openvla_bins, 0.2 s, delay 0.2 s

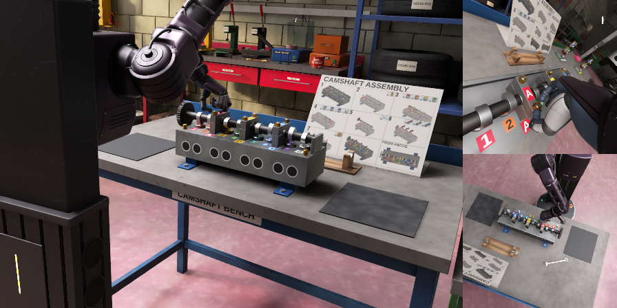R -47 -119 1276, -5 95 30, 100 7 -3, 10, tips 14 24 91, 15 55 92, 6 36 62, -8 34 56, -18 33 50. Base. Camera 445, 5 -95 -31

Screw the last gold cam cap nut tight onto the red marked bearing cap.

128 129 128 133 59 106 31 128 128 128 128 128 128 128 128 128 128 128 128 128 128 128 128 128 128
